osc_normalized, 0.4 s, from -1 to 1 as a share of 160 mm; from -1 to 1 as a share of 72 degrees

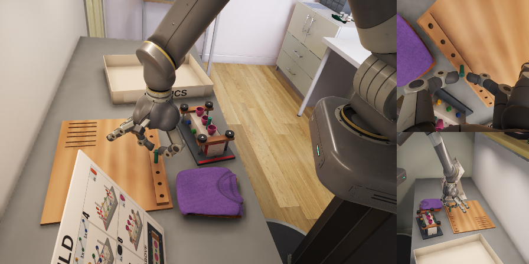R 540 50 65, 0 0 -100, 98 -18 0, 14, tips 0 -20 158, 30 125 157, 0 18 160, -30 124 157. Camera 367 574 588, 10 -77 -62, -96 -23 14

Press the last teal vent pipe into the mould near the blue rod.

[0.002, 0.000, -0.002, 0.000, 0.000, 0.000, 0.94, 0.000, 0.030, 0.000, 0.000, 0.000, 0.000, 0.000, -0.032, 0.000, 0.000, 0.000, 0.000]
